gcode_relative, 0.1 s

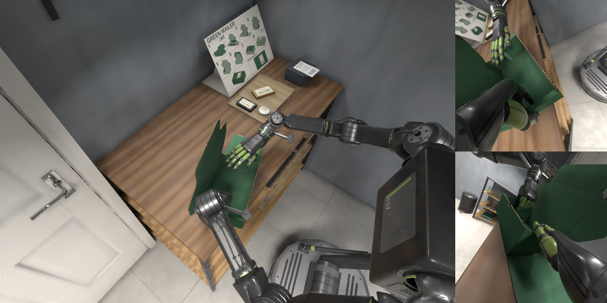R 526 -182 871, 11 43 -90, 44 79 43, 27, tips 53 106 72, 27 143 97, 4 153 102, -17 146 96, -39 124 84. L 524 70 911, -3 23 -97, -8 97 24, 8, tips 16 -32 124, 16 -65 125, 6 -43 68, -10 -42 60, -21 -40 54. Base. Camera 381 369 1770, 23 -53 -82, -92 -39 0

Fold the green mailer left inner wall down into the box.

T1 G91 G1 X0.0 Y0.0 Z0.0 A0.0 B0.0 C0.0 S29.4
T1 M100 (little) -0.8 1.3 -1.4
T2 G91 G1 X-0.1 Y0.2 Z-0.4 A0.0 B0.0 C0.0 S5.7
T2 M100 (middle) 0.0 0.0 1.7
T2 M100 (ring) 0.0 0.0 1.2
